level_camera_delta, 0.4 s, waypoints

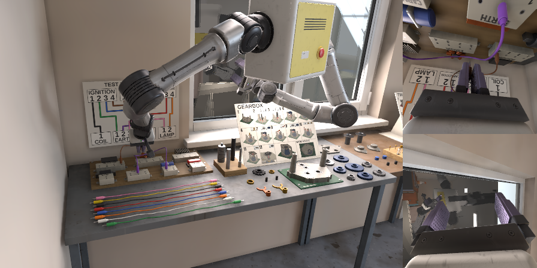R 165 226 1446, -75 -48 46, 10 -76 -64, 94. L -244 531 1246, -18 84 52, -94 0 -33, 9. Base. Camera 1411, 1 35 94, 100 -3 0

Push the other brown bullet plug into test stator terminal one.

R500500500 L503535491500500500491 B500500500
